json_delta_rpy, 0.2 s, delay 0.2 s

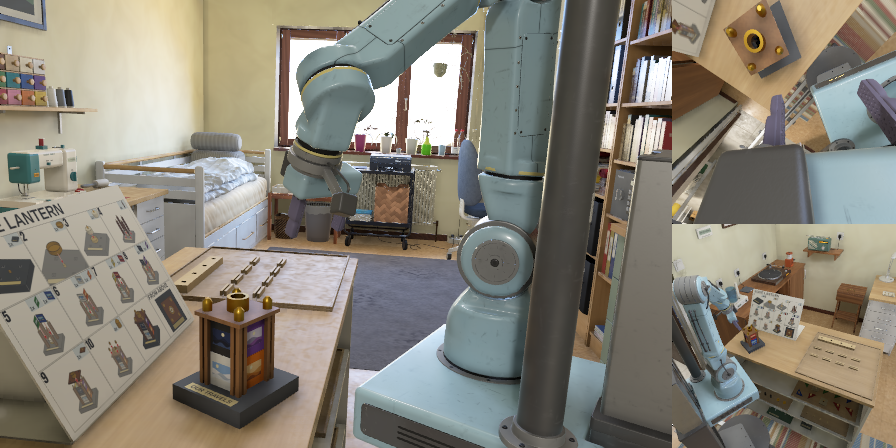R 264 248 264, 34 -8 -94, -24 -97 0, 72. Base. Camera -179 821 413, 54 -82 -19, -83 -56 4

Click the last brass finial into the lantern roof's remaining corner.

{"done": true}
